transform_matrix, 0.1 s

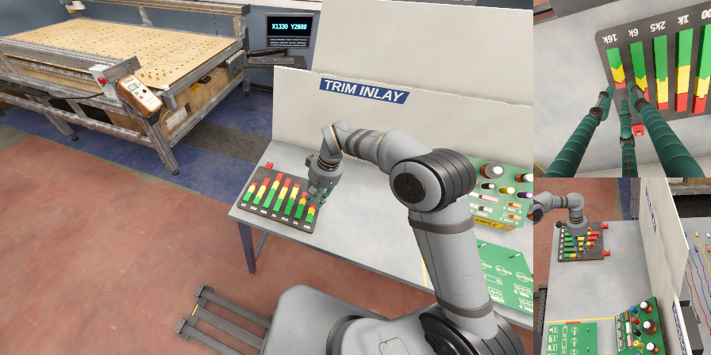R 466 173 43, 0 1 -100, -48 88 1, 32. Base. Camera 12 196 673, 60 23 -77, 35 -94 0
matrix: -0.875 -0.483 -0.004 0.466 -0.483 0.875 0.008 0.173 0.000 0.009 -1.000 0.043; gripper: 0.032
base: 0.000 0.000 0.000

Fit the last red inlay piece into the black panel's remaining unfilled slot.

matrix: -0.875 -0.484 -0.006 0.467 -0.484 0.875 0.007 0.178 0.002 0.009 -1.000 0.067; gripper: 0.072
